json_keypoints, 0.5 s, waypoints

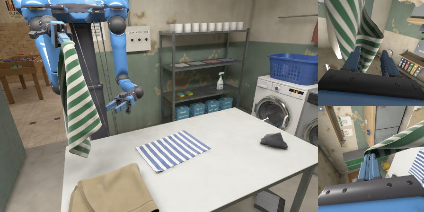R 554 -78 1429, 89 30 -34, -30 -19 -94, 2. L 520 58 1112, 62 -78 -7, 78 62 0, 50. Base. Camera 1386 -47 1476, -85 35 -39, 39 92 -3
{"right": {"points": [447.1, -113.8, 1469.6, 557.4, -76.1, 1438.9, 550.8, -80.2, 1418.3]}, "left": {"points": [445.2, 151.3, 1120.8, 547.0, 79.4, 1112.2, 492.6, 36.1, 1112.1]}, "base": [0.0, 0.0, 0.000]}

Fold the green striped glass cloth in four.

{"right": {"points": [442.9, -86.0, 1470.1, 557.9, -70.5, 1437.9, 551.3, -73.2, 1419.2]}, "left": {"points": [454.0, 149.3, 1117.3, 554.0, 73.3, 1112.0, 493.4, 30.0, 1112.3]}, "base": [0.2, 0.0, 0.000]}
